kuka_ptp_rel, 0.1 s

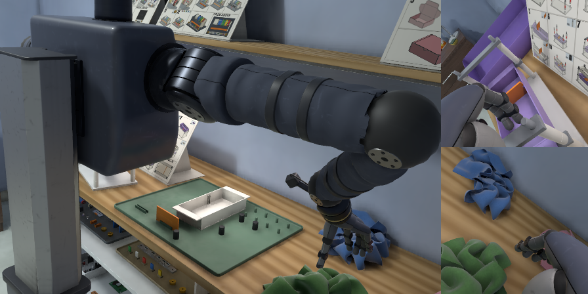R joints 51 95 -96 129 13 -42 88, 359 -403 152, 0 0 -100, 98 -19 0, 96, tips 15 -12 123, 21 106 124, 4 106 125, -13 107 122, -28 104 102. L joints 70 76 -90 112 44 -91 112, 447 475 214, -6 3 -100, -32 -95 -1, 31, tips 14 -24 124, 24 -70 125, 6 -70 125, -10 -41 61, -22 -40 55. Torso joints 830. Base. Camera -450 -694 653, 74 60 -31, 65 -76 8

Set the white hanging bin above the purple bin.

L: GRIP(31.6)
